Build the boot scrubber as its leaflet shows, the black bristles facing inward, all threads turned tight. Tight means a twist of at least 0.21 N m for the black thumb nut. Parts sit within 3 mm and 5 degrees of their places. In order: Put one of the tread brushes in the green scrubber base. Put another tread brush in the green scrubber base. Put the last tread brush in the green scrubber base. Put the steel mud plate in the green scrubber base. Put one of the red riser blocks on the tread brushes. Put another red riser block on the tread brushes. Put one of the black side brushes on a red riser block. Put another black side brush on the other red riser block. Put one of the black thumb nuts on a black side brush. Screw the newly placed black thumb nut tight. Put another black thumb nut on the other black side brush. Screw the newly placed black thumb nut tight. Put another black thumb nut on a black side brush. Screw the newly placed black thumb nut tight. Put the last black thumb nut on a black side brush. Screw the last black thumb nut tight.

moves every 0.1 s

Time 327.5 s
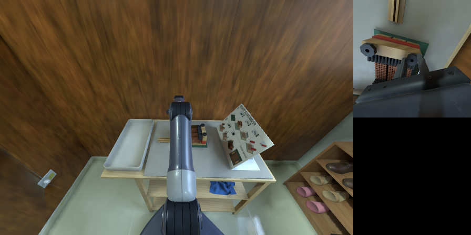C538 R508666433501600500460500592029e506576353

R499499498500543501500
R499499499500529501500
R500499499500517501500
R500499499
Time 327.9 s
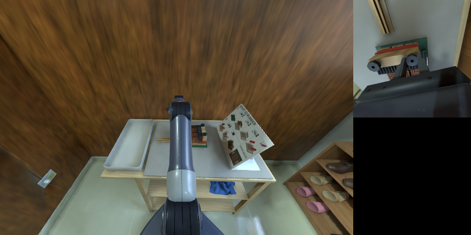C538 R508666433500600500493500600030e506576353

hold
hold
R500499499501502500512
hold
hold
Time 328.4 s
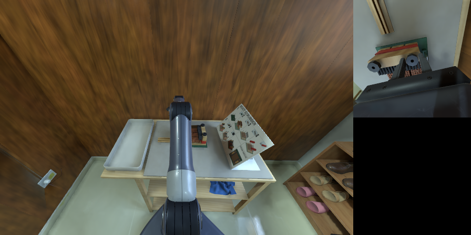C538 R508666433500600500495500600041e507576353

R500499499500501500500
hold
hold
R500481497504498500500
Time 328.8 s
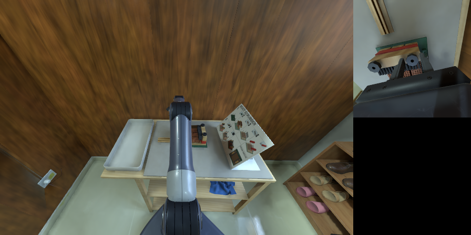C538 R508666432500600500495500600042e507576353

R500464493508495500528
R500457483515491499500
R500460473520488498500
R500465465521486496500
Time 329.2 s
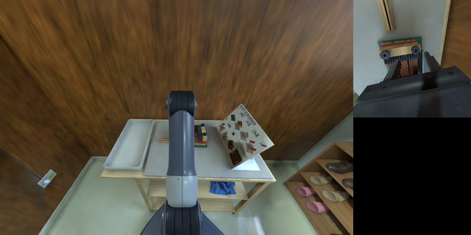C538 R508648425500597525480476595069e506556337

R500472464520485495500
R500481470516487495500
R500488479511490495500
R500495489505495497500
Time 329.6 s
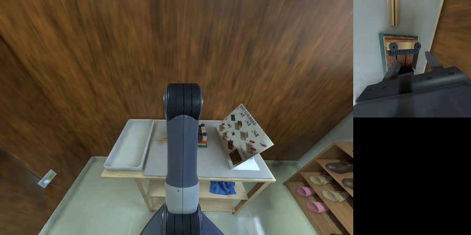C538 R508640414501589545462459583070e506541317

hold
hold
hold
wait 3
R501500500
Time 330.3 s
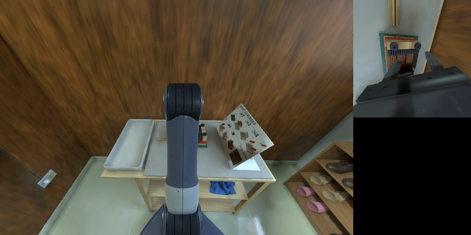C538 R508640413501589545462459582070e506541315

hold
hold
hold
hold
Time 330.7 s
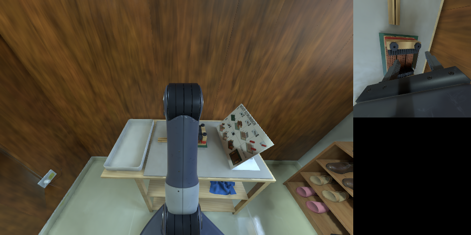C538 R508641414501589545462459583070e506541315

hold
hold
hold
hold
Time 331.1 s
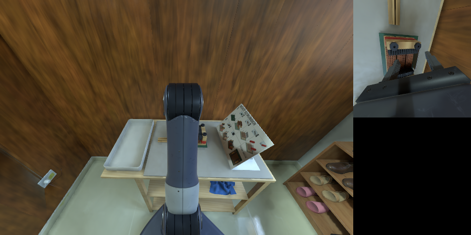C538 R508641414501589545462459583070e506541315

done
